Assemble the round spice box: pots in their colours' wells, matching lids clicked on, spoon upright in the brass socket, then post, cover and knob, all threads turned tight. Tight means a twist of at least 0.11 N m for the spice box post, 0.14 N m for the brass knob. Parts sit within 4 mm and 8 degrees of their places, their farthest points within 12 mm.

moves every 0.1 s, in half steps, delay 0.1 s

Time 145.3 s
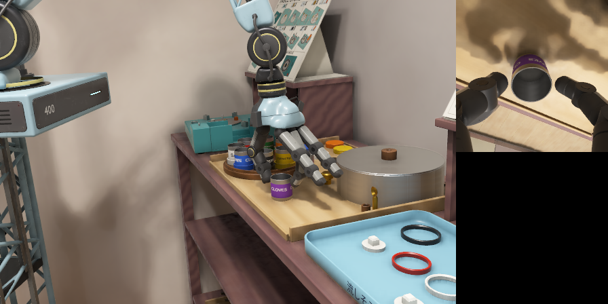C515 R521584510505600495570493429052t500461676i530625657m500536678r470625657e470410522

Rt500505499i500498502m500492498r500497502
Rt500508498i500494505m500486496r500494506
Rt500513497i500491507m500481495r500493506
Ri500492507m500484495r500492506
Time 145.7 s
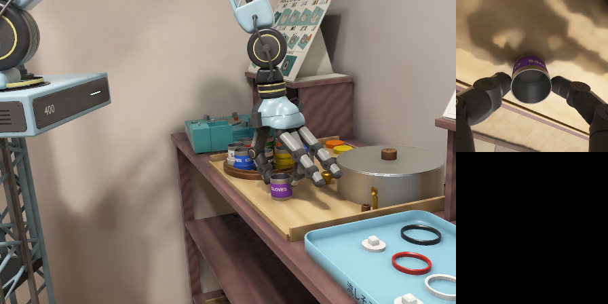C515 R521584510505600495570493429042t500465675i530623659m500530677r470622659e470410522

R500496500t500513497i500492506r500492506
R500486500i500492506m500484495r500492506
R501472506500498500500i500492505r500492505
R505450522500494500500t500512497i500492505r500492505
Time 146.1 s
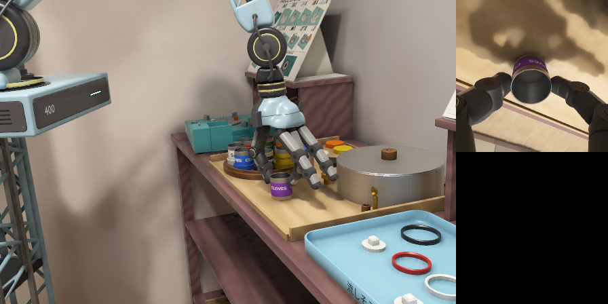C515 R521583510505600495570493429040t500466675i530613667m500530677r470613666e469409522

R509434541500488500500i500493504r500492505
R515430566500484500500i500492504r500492505
R520438584500478500500i500493504r500492504
R524452598500474500500i500494503r500495502
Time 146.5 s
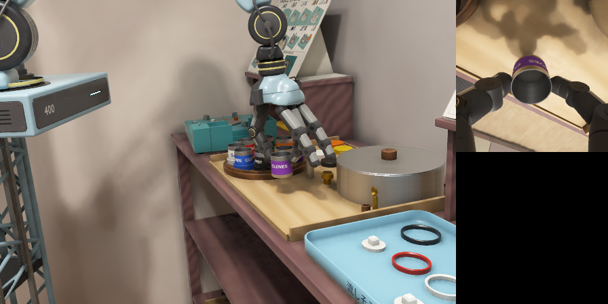C515 R523571518506600495575493435040t500466675i530604672m500530677r470603672e460402526

R525464603500474500500i500494503r500497501
R525474606500474500500i500496501r500496501
R525482606500472500500
R524490608502472501500i500498501r500497501
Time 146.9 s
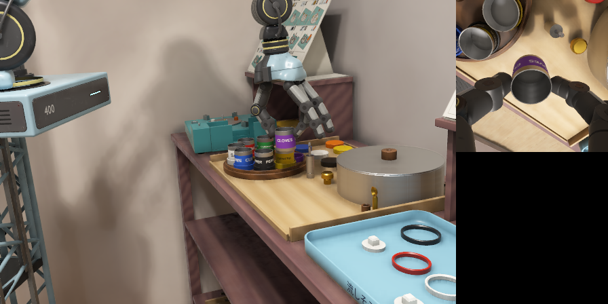C515 R528563539507600496586492449040t500466675i530596676m500530677r470597675e455400535

R524496608502472501500
R525506599500474500500
R521514587500478500500
R515520559501486498500
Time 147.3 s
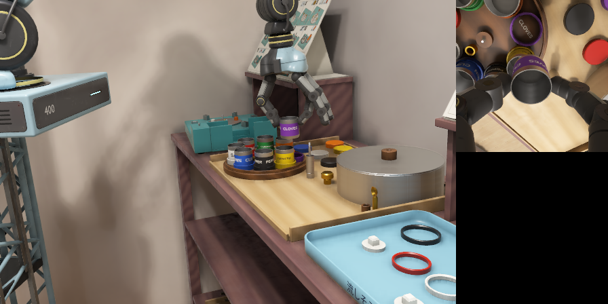C515 R532562561506600497594493468040t500466675i530595676m500530677r470594676e457404543

R507520530501492498500
R501514510
hold
hold
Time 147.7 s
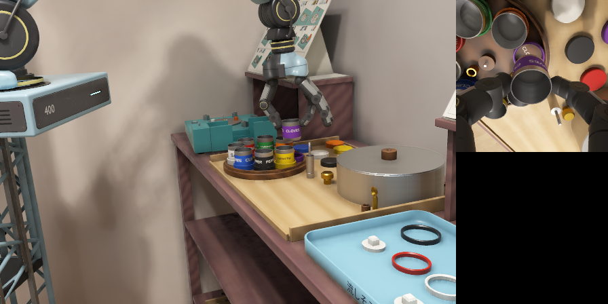C515 R534566569507600498596493474040t500466675i530594677m500530677r470594676e459408547

hold
hold
R503514499501500503500
R503528499501500506500
R503544499
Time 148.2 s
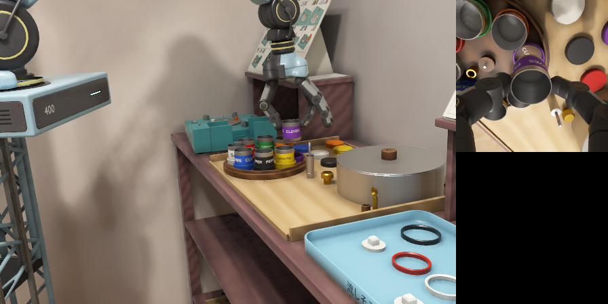C515 R534567569507600498596493474040t500466675i530594677m500530677r470594676e460409547

R501546498
R497544501
R500534500
R500524500
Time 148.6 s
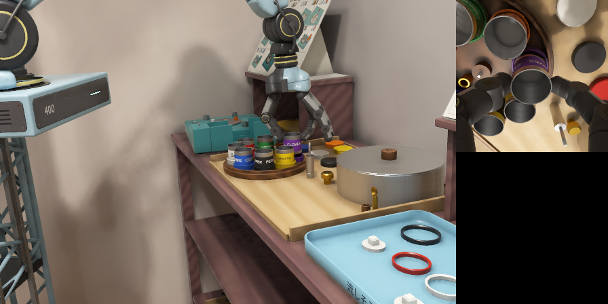C515 R535576569505600498596495474040t500466675i530594677m500530677r470594676e466414548

R500514500
hold
hold
R498500499
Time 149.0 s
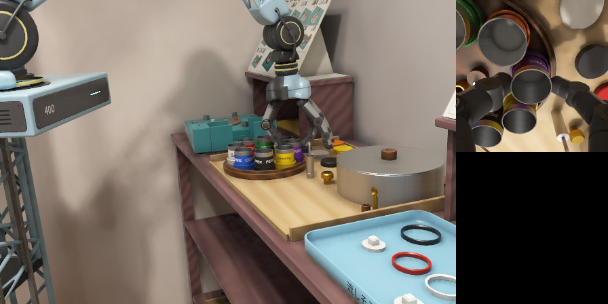C515 R535580569505600499596495474040t500466675i530594677m500530677r470594676e468417549

hold
hold
hold
R500502500t500506498m500492498
Rt500501500m500499500
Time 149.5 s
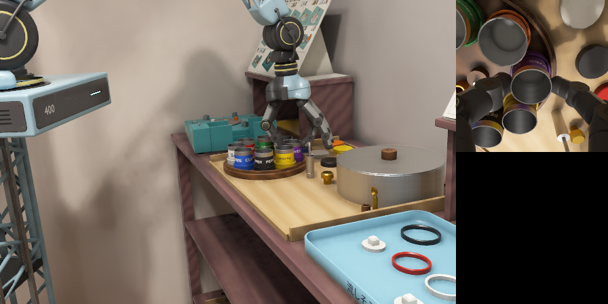C515 R535580569505600499596495474040t500466675i530594677m500530677r470594676e468416549

R500502500t500499500m500501500
Rt500499500
Rt500499500m500500499
Rt500499500i500502499m500501500r500502499
Rt500495500i500504498m500505500r500504498
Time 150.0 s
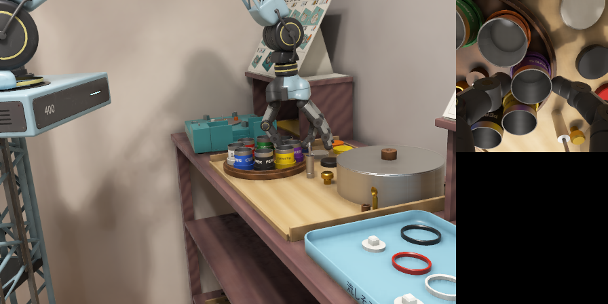C515 R535580569505600499596495474044t500464676i530594677m500532677r470594676e468417549

Rt500493500i500516491m500507500r500517491
Rt500495500i500519489m500506500r500520489
R500498500t500498500i500522486m500503500r500517490
R502486501i500515489r500513490
R505472503i500510492r500511492
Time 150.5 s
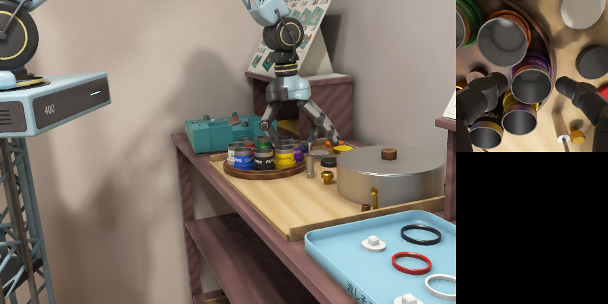C515 R535580569505600499596495474056t500459676i530613666m500538678r470613666e468417549

R518454509500506500500i500506495
R535448520502512501500t500497500m500503500r500505496
R560460536501520503500i500502498
R579482547501524503500r500501499
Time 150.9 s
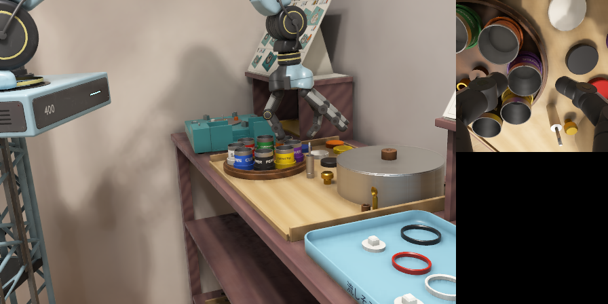C515 R538572571505600499595495470056t500459676i530624657m500538678r470624658e465414549

R591506555501528503500t500499500
R591520555502530501500
R588534551502528501500
R586544552502526501500
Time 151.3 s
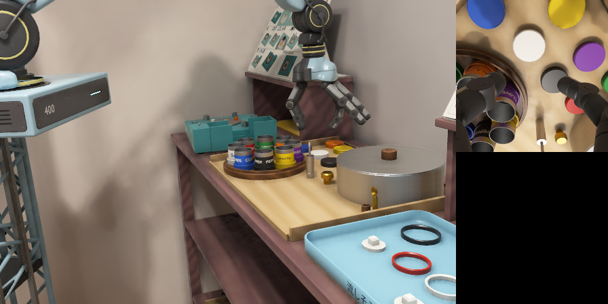C515 R555572582502600499588498453060t500457676i530624657m500541677r470625657e472425555

R575554545502524501500
R562556537503520499500
R538546522503512499500
R520532510502506497500
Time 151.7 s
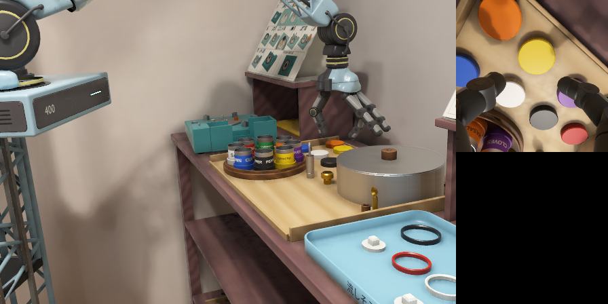C515 R571582591500600499579500438060t500457676i530624657m500541677r470625657e482445562

R506514502
hold
hold
R498500499500500500500
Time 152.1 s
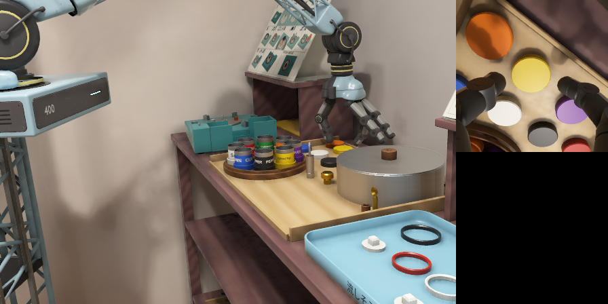C515 R573586593501600500577499436060t500457676i530624657m500541677r470625657e484449563

hold
R500502500
R498512499
R498522499
R498526499
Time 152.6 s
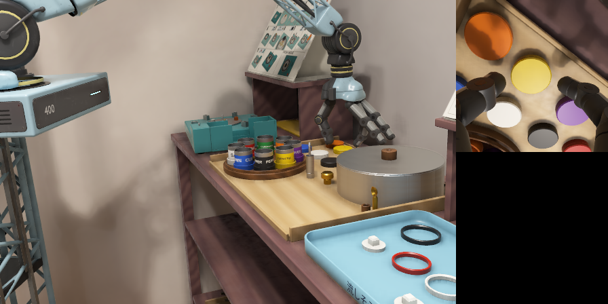C515 R573587593501600500577499436060t500457676i530624657m500541677r470625657e484449563

R500522500t500502500m500499500
R500512500t500505500m500495500
R500506500t500509500m500492500
Rt500511500m500489500
